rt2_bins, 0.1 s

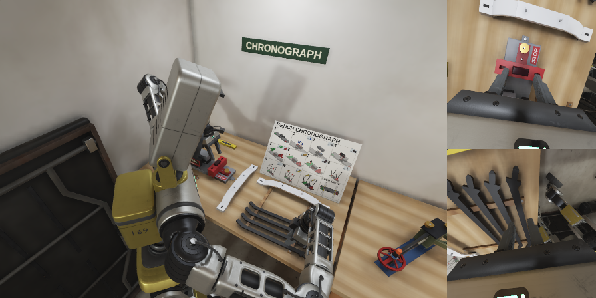R 436 -111 73, -24 24 -94, -71 -71 0, 27. L 279 414 125, 22 -27 -94, -76 -65 0, 52. Base. Camera 63 -502 886, 22 76 -61, 96 -28 -1

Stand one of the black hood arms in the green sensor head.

0 126 130 121 128 128 128 193 128 128 128 128 128 128 135 128 128 128
